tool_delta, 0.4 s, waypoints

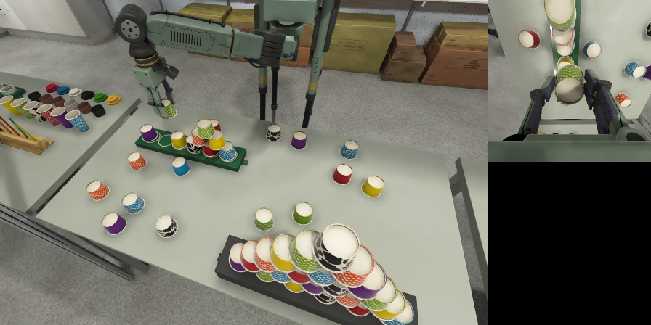R -287 466 619, 0 100 0, -34 0 -94, 51. Base. Camera 1517, -5 78 62, 100 7 0

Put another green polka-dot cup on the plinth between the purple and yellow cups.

R500500500500500500499 B493486500
